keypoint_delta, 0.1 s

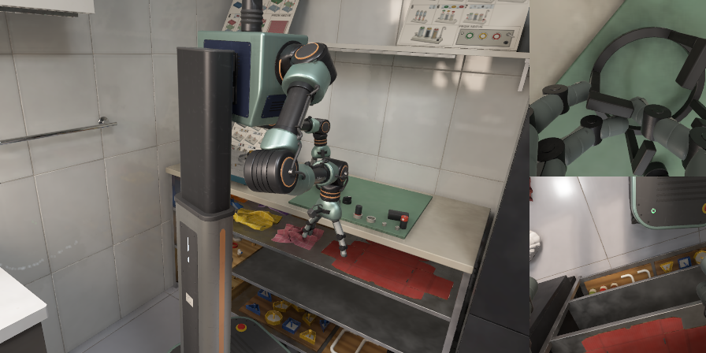R 215 579 1017, 0 100 0, -65 0 76, 126, tips 0 -75 146, 12 74 147, -12 74 147. L 298 584 1655, 13 99 -2, 99 -13 10, 12, tips 0 16 144, 12 -28 148, -12 2 138. Base. Camera 1446, 2 34 94, 100 -5 0

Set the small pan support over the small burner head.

R500500500500500499500500499i500500500m500500500 L496477507490501495514499500t500477488i500534487m500499501 B500500500
